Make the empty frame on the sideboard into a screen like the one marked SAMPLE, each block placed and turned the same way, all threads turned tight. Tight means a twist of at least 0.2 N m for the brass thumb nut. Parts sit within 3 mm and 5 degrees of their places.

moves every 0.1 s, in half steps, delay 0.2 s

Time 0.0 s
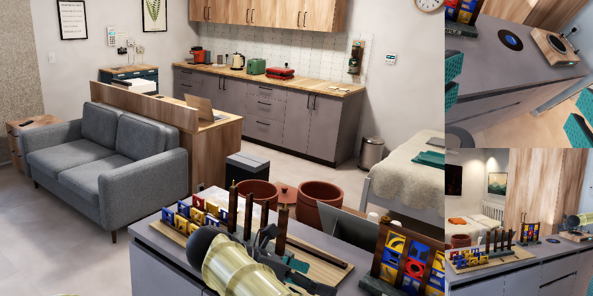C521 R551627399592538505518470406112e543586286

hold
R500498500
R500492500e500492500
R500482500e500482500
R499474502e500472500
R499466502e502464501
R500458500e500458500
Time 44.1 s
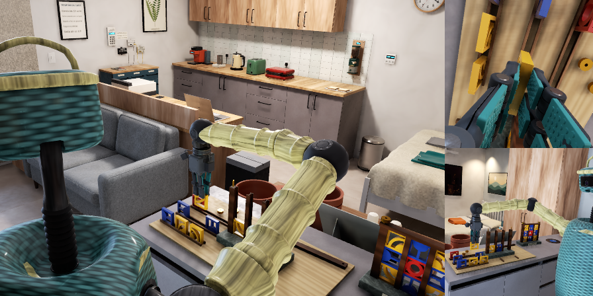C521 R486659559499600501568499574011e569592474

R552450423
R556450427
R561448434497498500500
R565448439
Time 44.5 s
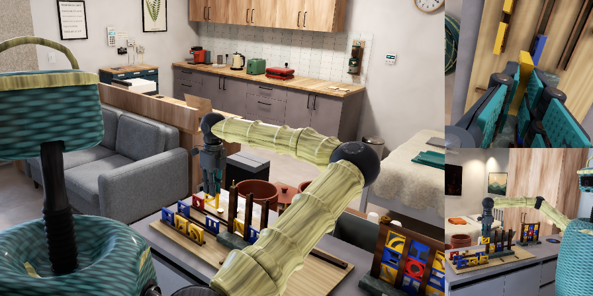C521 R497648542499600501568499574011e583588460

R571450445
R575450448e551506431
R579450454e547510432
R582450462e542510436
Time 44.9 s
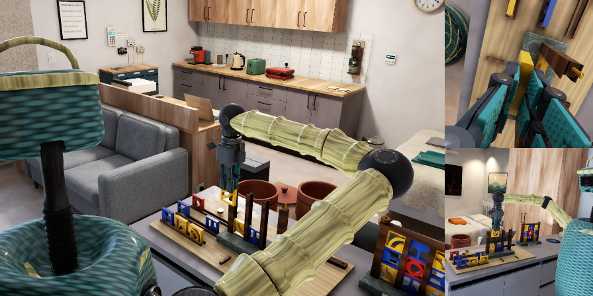C521 R511637529499600501567500574011e595586444

R584450469
R587452474
R583460479
R576474481
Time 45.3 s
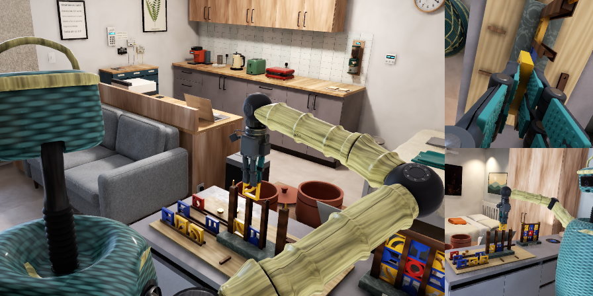C521 R530626521499600501567500574011e604588430

R560498488
R538530493
R518542497
R506534500
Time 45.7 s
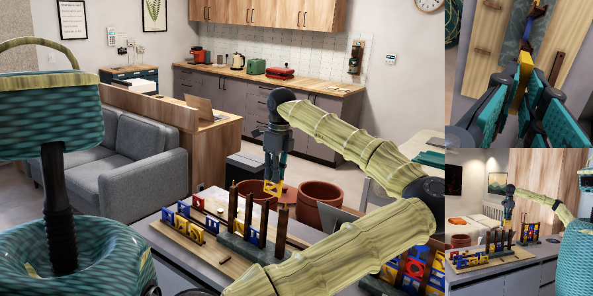C521 R545623518499600501567500574011e609591420

R498518499
hold
R497500500
hold
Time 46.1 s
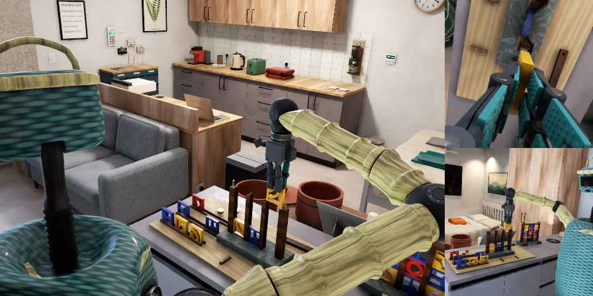C521 R546629517499600500567500574011e611594418

hold
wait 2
R498502499
R498506499
R498508499
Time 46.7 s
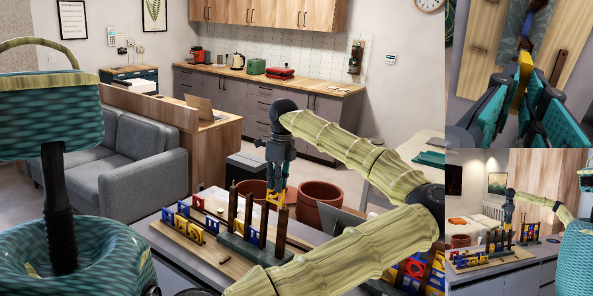C521 R546630518499600500567500574011e611594418

R498508499
R497510500
R497510500
R498510499
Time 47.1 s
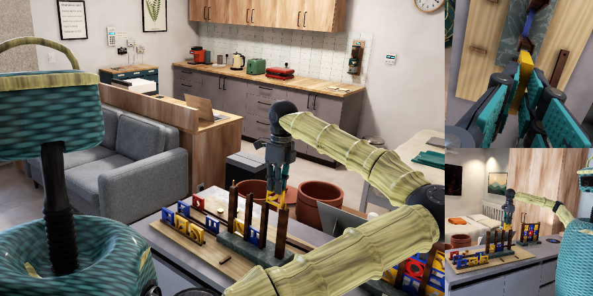C521 R546631517499600500567500574011e612595418

R498510499502500501500
R500510500
R500510500
R497510500
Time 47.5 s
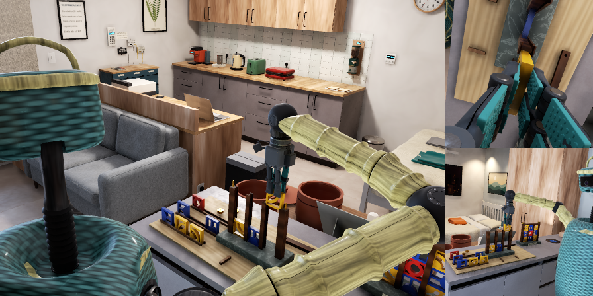C521 R546634517499600501567500574011e612596418

R497508500e502510504
R498508499
R498510499
R498510499
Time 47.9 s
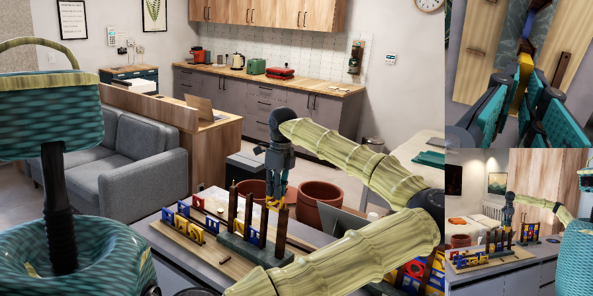C521 R546636518499600501567500574011e612597418

R498510499
R499510502
R499510502
R498510499
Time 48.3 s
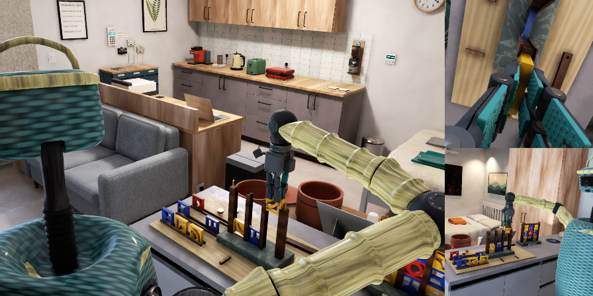C521 R546638517499600501567500574011e613598417

R498510499
R498508499
R497508500
R497510500
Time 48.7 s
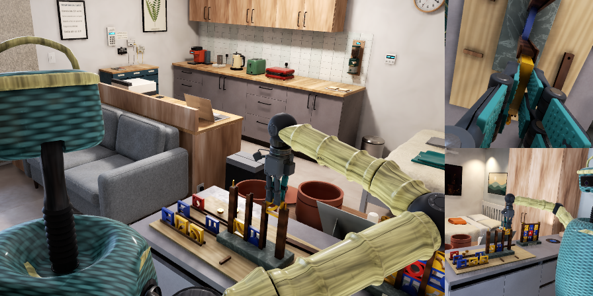C521 R546641517499600501567500574011e613599417

R498510499
R498510499
R498508499
R497504500
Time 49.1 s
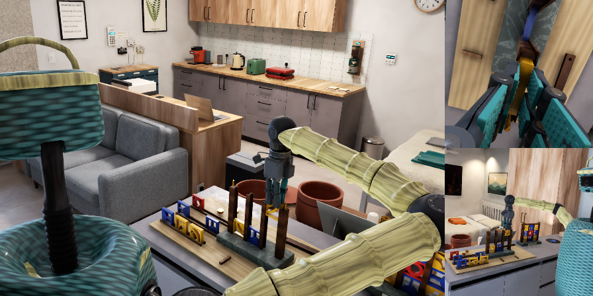C521 R546643517499600501567500574011e613600417

hold
hold
hold
R500516500
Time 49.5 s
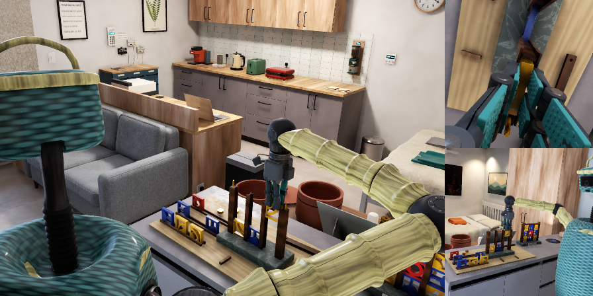C521 R546645517499600501567500574011e613600417

R498536499
R498552499
R500560500
R498558499
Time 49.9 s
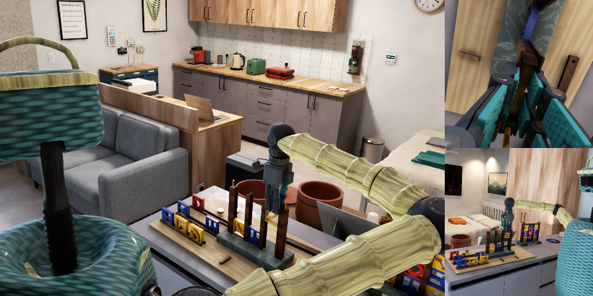C521 R546650517499600501567500574011e614601417

R498550499
R498536499
R498520499500500500528
R498508499
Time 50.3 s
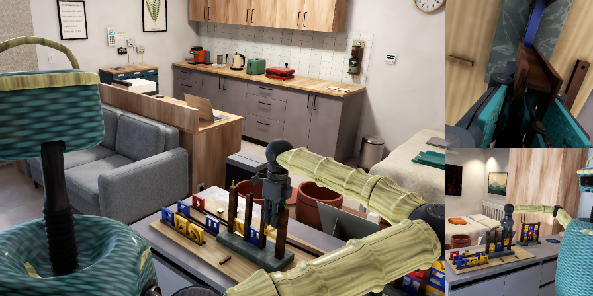C521 R546662517499600501567500574011e615605417

hold
hold
R497496500
R499482502
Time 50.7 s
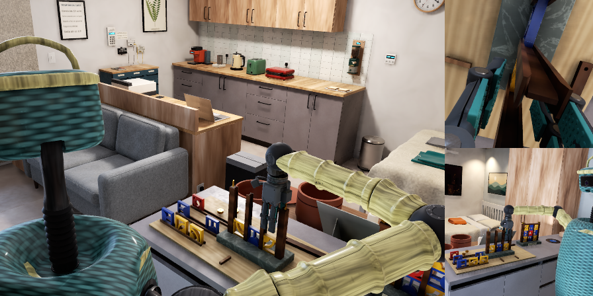C521 R546664517499600501567500574039e615606417

R499464502e499496502
R498434499
R498410499
R497396500
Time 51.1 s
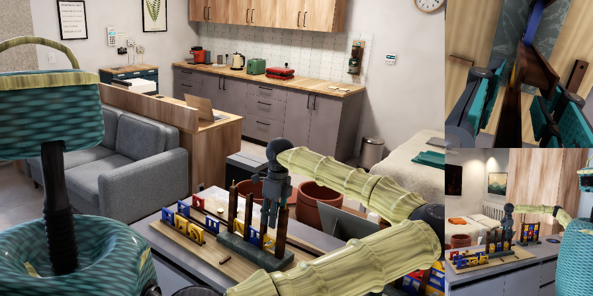C521 R546658517499600501567500574040e615605418

R490402502
R469428505
R447460507
R422494512e473478548
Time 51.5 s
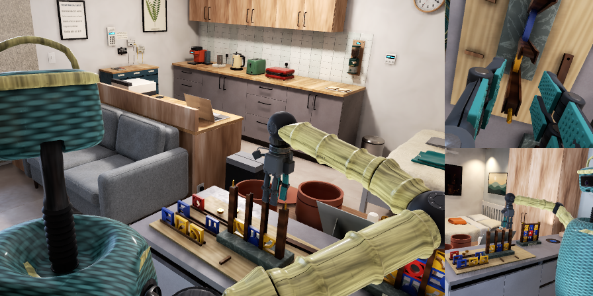C521 R545637518499600501567500574040e613598418

R403516515e468484559
R396530517
R398532521
R400532525
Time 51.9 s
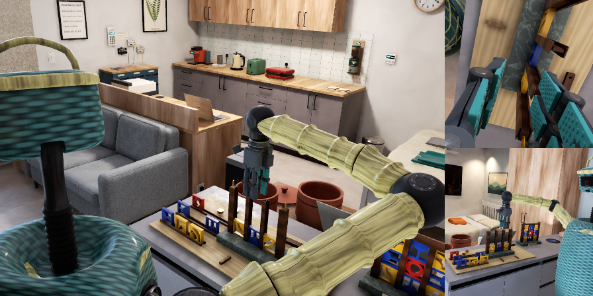C521 R527637520499600501567500574039e607593427

R399532530
R402534535e445492577
R405534540e442498577
R406534546e435494576
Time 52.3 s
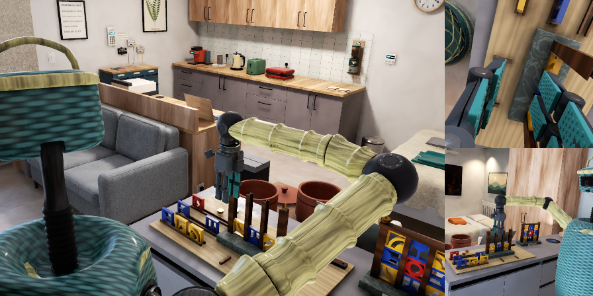C521 R506644526499600500567500574040e597588443

R410532550e431498575
R412532554e429504574
R415534559e429508571
R419534565e425510570
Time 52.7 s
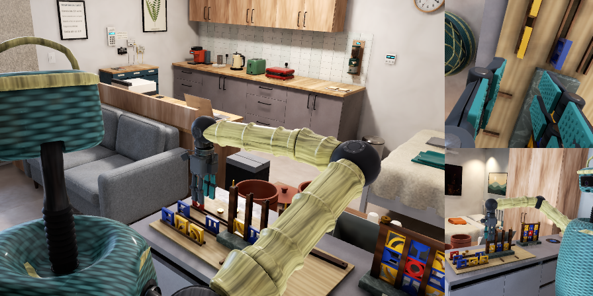C521 R486651536499600500567501574040e583587460

R421532569503502500500e422512567
R424532572
R427534574
R434542572
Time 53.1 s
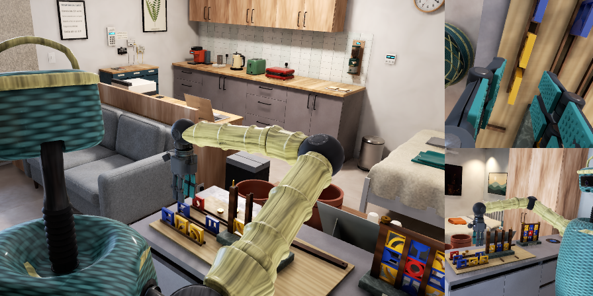C521 R468658550499600500568501574039e566589475

R440550567
R460560547
R478562526
R494550510
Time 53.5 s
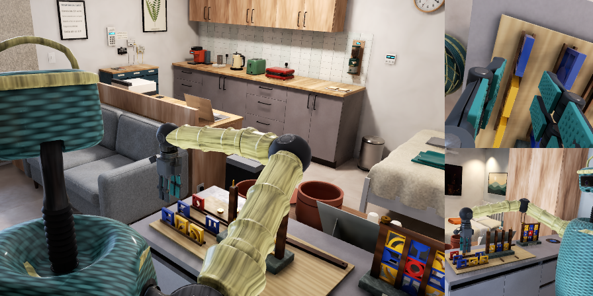C521 R455668565499600500568501574039e549594488

R502532504
R503514500
hold
R500498500
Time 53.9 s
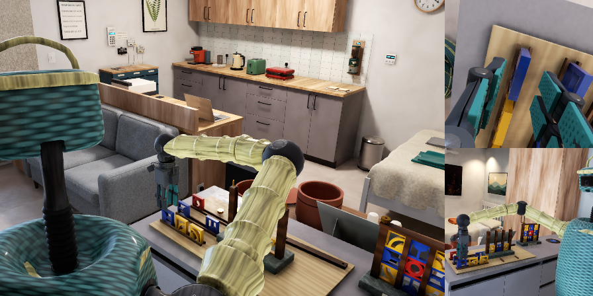C521 R453677567499600500568500574040e545599491

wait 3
R500500500
hold
hold
R500516500
R500530500
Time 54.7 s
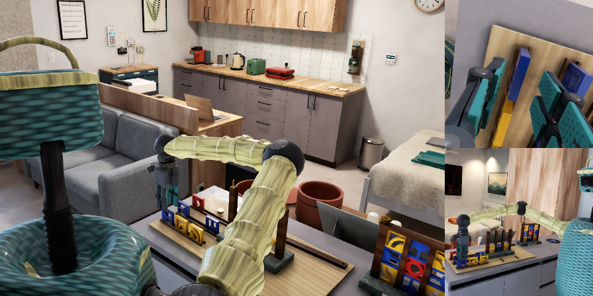C521 R453677567499600501568500574039e545599491

R500534500
R498526499
R498516499
R498504499
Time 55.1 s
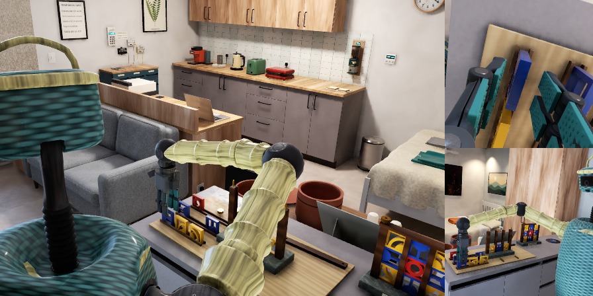C521 R453683568499600501568500574040e545602492

hold
R500498500500500500460
R500500500
hold
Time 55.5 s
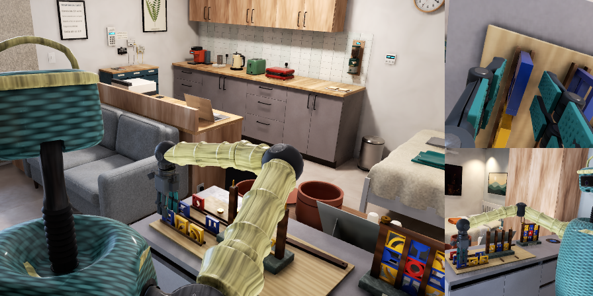C521 R453684567499600501568500574040e545603492

hold
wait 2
R500496500
R500482500
R498462499
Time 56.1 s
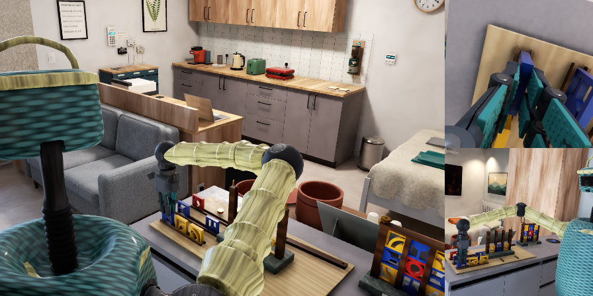C521 R453684567499600501568500574011e545603492

R501432496
R506408492
R514396483
R525400471e527458471
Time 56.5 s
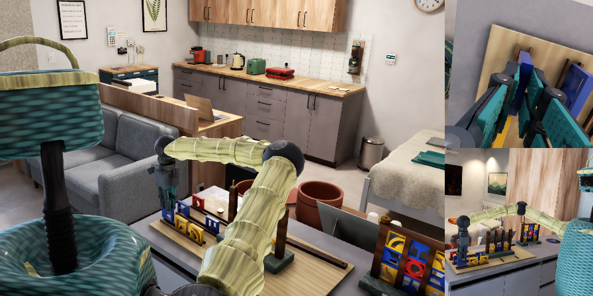C521 R453676567499600501568500574011e546599491

R538410456
R549422445
R559434437497498500500
R566442435
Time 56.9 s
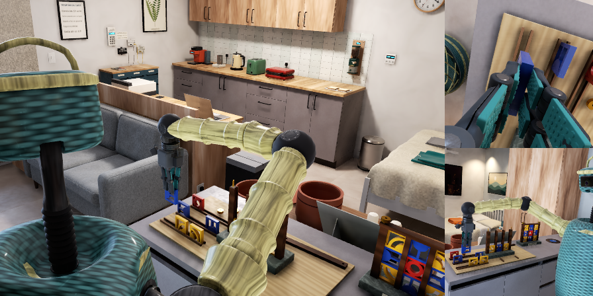C521 R459655561499600501568500574011e552589484

R573446439
R579446447
R584446456
R589448466
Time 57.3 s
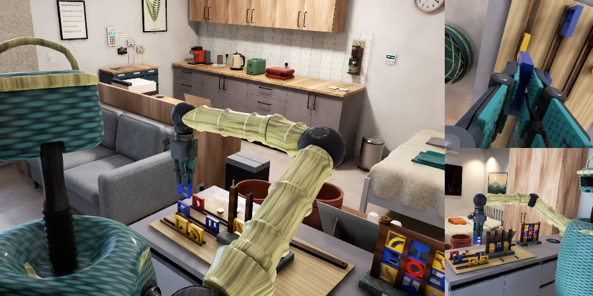C521 R473642548499600501567500574011e567582471

R592450475e558500444
R595452484e554506449
R599454492
R599458500
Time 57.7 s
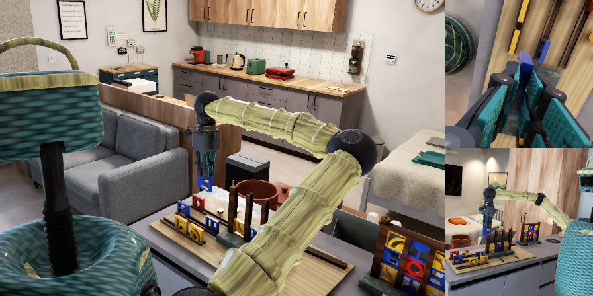C521 R492630540499600501567500574011e581580457

R593468505
R581486506
R556518505
R531544503
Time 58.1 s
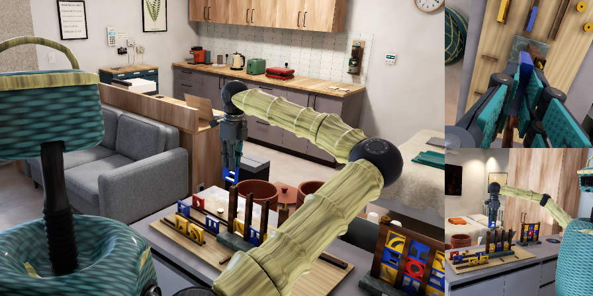C521 R513621539498600501567501574011e590581447

R513544503
R502530501
R498514499
hold
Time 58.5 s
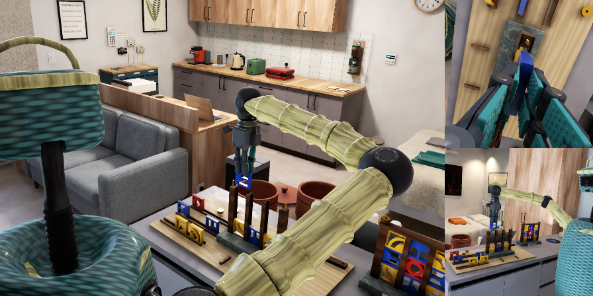C521 R522628540499600500567500574011e594585444

hold
R498500499
R496504499
R496506499
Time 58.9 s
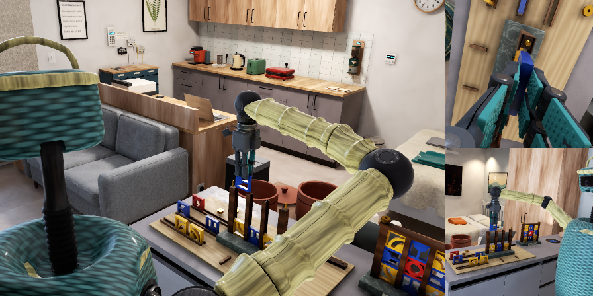C521 R522630540499600500567500574011e595586444

R498508499
R500510500
R500510500
R498510499
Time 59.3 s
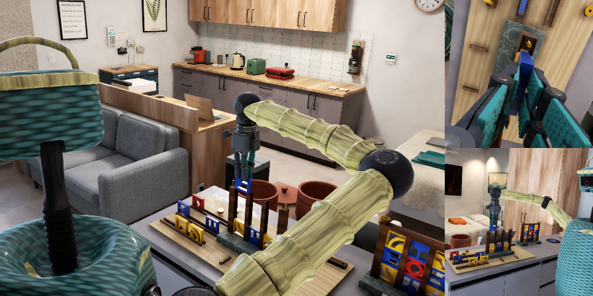C521 R521631540499600500567500574011e595586444

R498510499e503512503
R498510499
R498510499
R497510500
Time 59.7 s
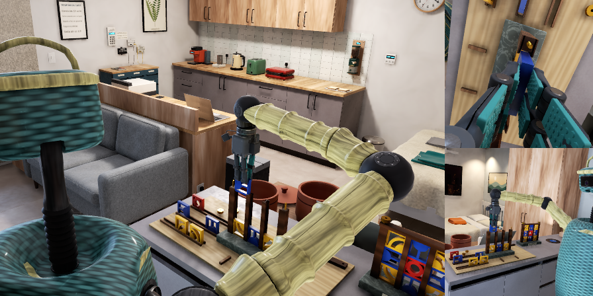C521 R521634540499600500567500574011e595588445

R497510500
R498510499
R500510500
R500508500
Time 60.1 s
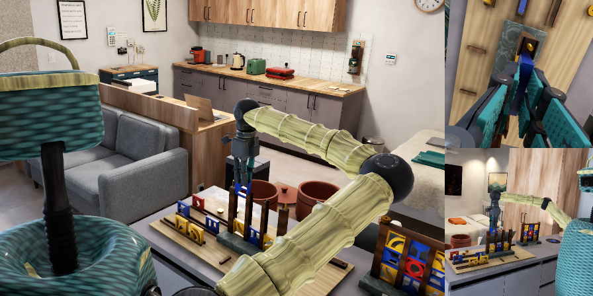C521 R521636540499600501567500574011e596589445

R498508499
R498510499
R498510499
R498510499
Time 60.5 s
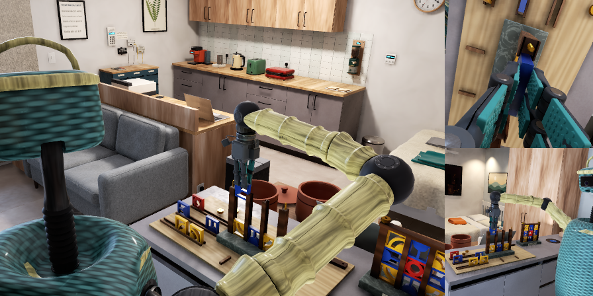C521 R521639540499600500567500574011e596590445

R497510500
R497510500
R498508499
R498510499
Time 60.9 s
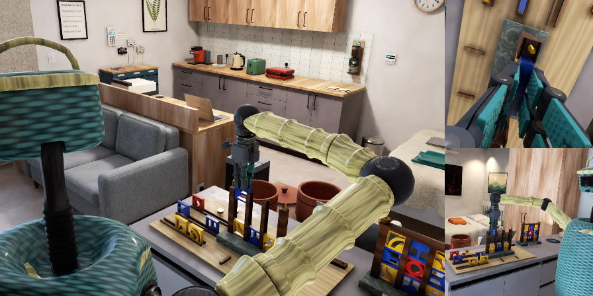C521 R521641540499600500567500574011e596591445

R498510499
R498510499
R498510499
R498506499
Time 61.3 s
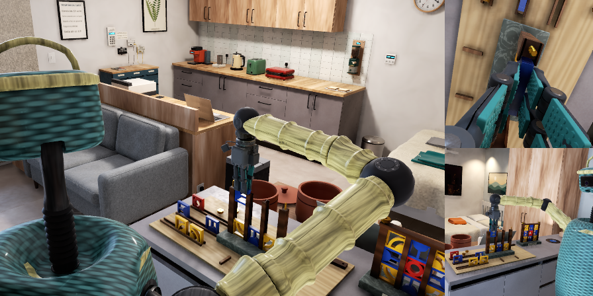C521 R521643540499600501567500574011e596591445

hold
R497500500
hold
hold
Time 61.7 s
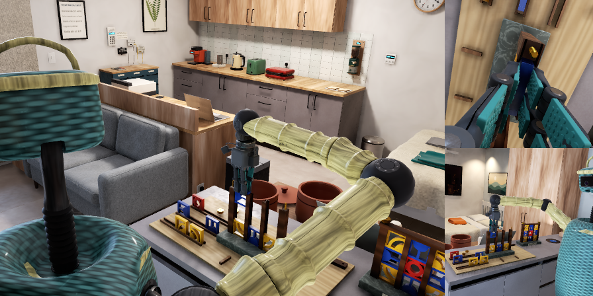C521 R521645540499600501567500574011e597592445

R498514499
R498530499
R500546500
R500554500
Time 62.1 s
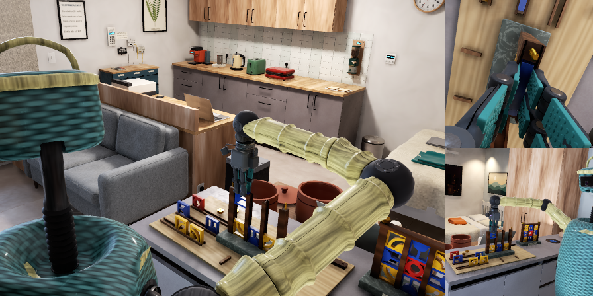C521 R521647540499600501567500574011e597592445

R498552499
R498542499
R498528499
R498518499500500500528
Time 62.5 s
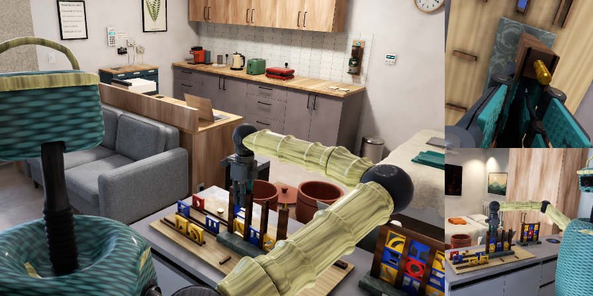C521 R521658540499600500567500574011e598596446

hold
hold
hold
R498496499
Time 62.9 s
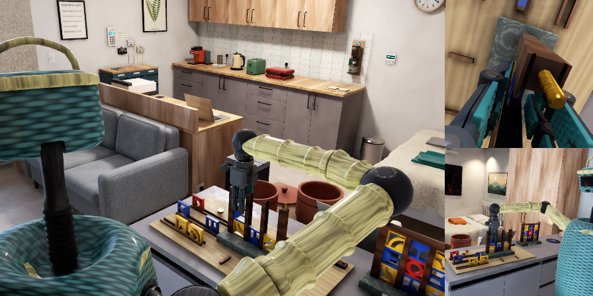C521 R521661540499600500567500574037e598598446

R498484499e501500498
R500464500e500494497
R500434500e495480496
R496408502
